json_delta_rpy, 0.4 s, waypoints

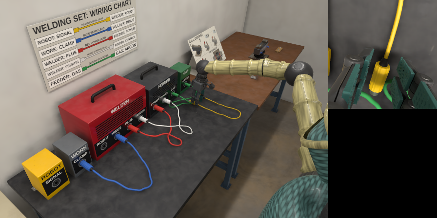R 821 -592 43, 10 1 -100, -3 100 1, 36. Base. Camera 146 524 932, 52 -61 -60, -76 -64 0

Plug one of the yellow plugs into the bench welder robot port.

{"arm": {"position": {"x": 1.8, "y": 0.5, "z": -22.7}, "rotation": {"roll": 0.1, "pitch": 0.0, "yaw": 0.0}}, "base": {"forward": 0.1, "left": 0.0, "turn_left": 0.0}}
